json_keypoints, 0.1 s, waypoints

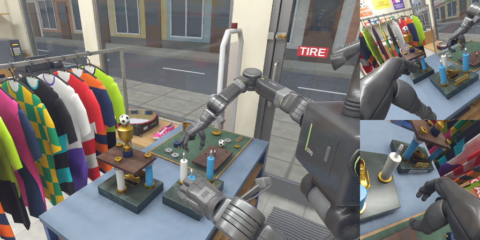R 469 -261 1046, 0 0 -100, 98 19 0, 48, tips 15 15 124, 23 78 125, 6 78 125, -10 40 65, -21 38 58. L 475 173 1138, -10 -56 -82, -64 67 -38, 96, tips 15 12 123, 21 -106 124, 4 -106 125, -13 -107 122, -28 -104 102. Base. Camera 563 691 1606, -3 -91 -40, -100 3 0
{"right": {"points": [468.7, -260.9, 1165.9, 435.5, -267.4, 1045.9, 502.0, -254.7, 1045.9], "thumb": [14.9, 15.5, 124.2], "index": [23.4, 78.2, 125.3], "middle": [5.7, 78.1, 124.8], "ring": [-10.0, 39.6, 65.1], "little": [-21.1, 38.4, 58.4]}, "left": {"points": [487.5, 240.5, 1236.6, 438.6, 212.1, 1115.9, 512.3, 134.3, 1160.0], "thumb": [15.1, 12.0, 123.1], "index": [21.1, -105.7, 124.2], "middle": [4.0, -106.2, 125.3], "ring": [-12.5, -106.9, 121.5], "little": [-28.1, -104.4, 102.2]}, "base": [0.0, 0.0, 0.000]}

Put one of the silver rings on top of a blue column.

{"right": {"points": [519.5, -346.9, 1125.1, 485.9, -352.3, 1005.1, 552.6, -341.1, 1005.0], "thumb": [15.0, 15.5, 124.2], "index": [24.3, 78.5, 125.2], "middle": [5.7, 78.1, 124.7], "ring": [-10.1, 39.4, 65.0], "little": [-21.1, 38.7, 59.5]}, "left": {"points": [487.2, 239.9, 1237.2, 438.3, 212.4, 1116.3, 512.2, 134.3, 1159.8]}, "base": [0.2, 0.4, 0.000]}
